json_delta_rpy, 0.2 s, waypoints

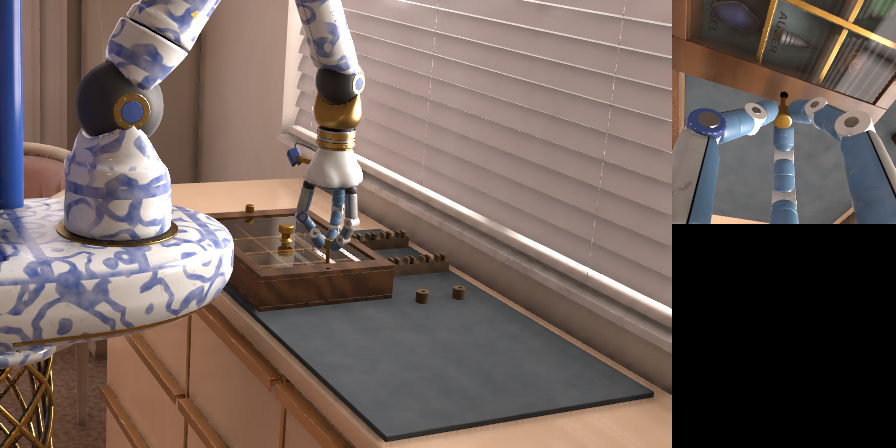R 423 94 114, 0 1 -100, 98 -18 0, 10, tips 0 -14 146, 11 6 146, -11 6 146. Base. Camera -324 -1386 614, 44 86 -27, 90 -44 7

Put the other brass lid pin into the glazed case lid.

{"arm": {"position": {"x": 0.6, "y": 1.2, "z": -4.1}, "grip": 0.00, "thumb": {"thumb_x": 0.0, "thumb_y": 9.2, "thumb_z": -4.6}, "index": {"index_x": -13.5, "index_y": -7.5, "index_z": -7.9}, "middle": {"middle_x": 13.8, "middle_y": -7.7, "middle_z": -7.9}}, "base": {"forward": 0.0, "left": 0.1, "turn_left": 0.0}}
